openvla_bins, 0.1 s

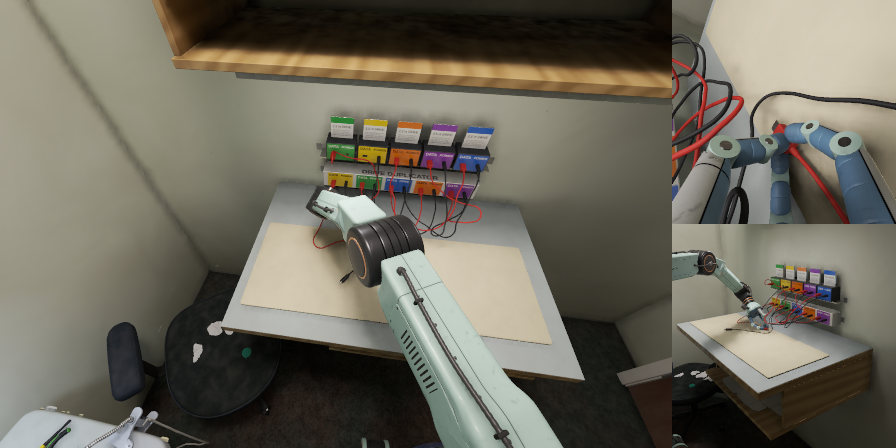R 156 51 886, 77 43 47, -64 48 61, 3, tips 0 -3 141, 12 2 144, -13 3 144. Base. Head 8 50. Camera 1554, 0 -64 -77

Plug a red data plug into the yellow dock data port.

128 128 128 128 128 128 30 128 128 128 128 128 128 128 129 128 128 128 128 128 128
